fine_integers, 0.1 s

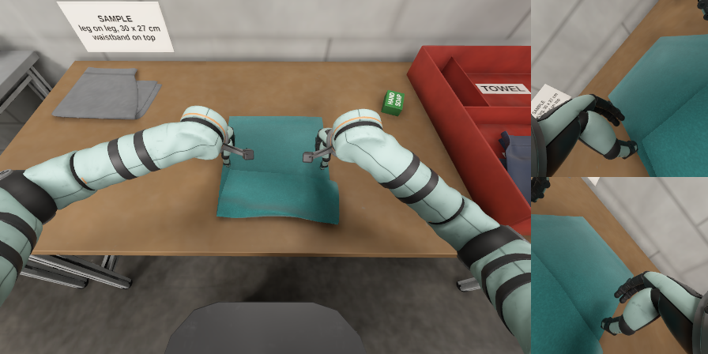R 509 -139 873, -1 0 -100, 100 2 -1, 37, tips 13 14 105, 18 64 105, 3 64 105. L 516 92 873, -1 0 -100, -100 3 1, 37, tips 13 -14 104, 18 -64 105, 3 -64 105. Base. Head 0 49. Camera 142 0 1343, 55 0 -84, 0 -100 0
50924,-13868,87272,-21958,-22419,97,3745,1284,1412,10475,1756,6394,10537,314,6438,10520,51643,9214,87269,21850,-22516,-59,3736,1306,-1419,10410,1768,-6417,10523,339,-6414,10522,0,0,0,11,8484

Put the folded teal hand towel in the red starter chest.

53453,-13775,86798,-21993,-22435,17,3746,1288,1377,10476,1738,6409,10516,307,6483,10549,53971,9304,86699,21864,-22534,21,3745,1294,-1431,10410,1749,-6435,10499,342,-6408,10526,2,-20,0,34,8471
